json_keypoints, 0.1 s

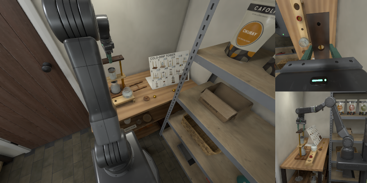R 603 -147 1068, 7 0 -100, 100 -1 7, 58. Base. Camera -96 -35 1458, 62 -29 -73, -43 -90 0
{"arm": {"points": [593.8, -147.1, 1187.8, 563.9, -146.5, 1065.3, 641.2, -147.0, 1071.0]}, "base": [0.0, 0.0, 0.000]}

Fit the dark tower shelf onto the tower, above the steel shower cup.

{"arm": {"points": [593.4, -146.7, 1173.6, 568.5, -146.2, 1051.5, 635.9, -146.6, 1056.4]}, "base": [0.0, 0.2, 0.000]}
